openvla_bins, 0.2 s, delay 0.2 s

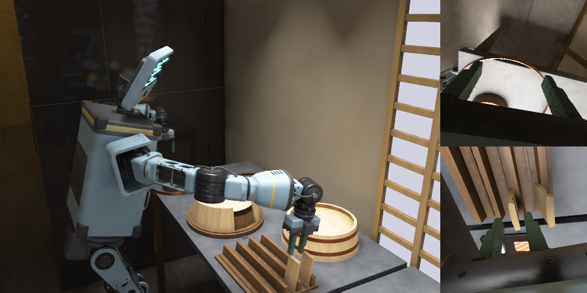R 246 337 1318, -15 96 25, 88 1 47, 31. L -312 29 2283, 2 95 30, 89 -16 44, 88. Base. Camera 884, -1 -95 -32

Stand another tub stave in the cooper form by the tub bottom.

128 128 128 128 128 128 71 128 128 128 128 128 128 204 128 128 128
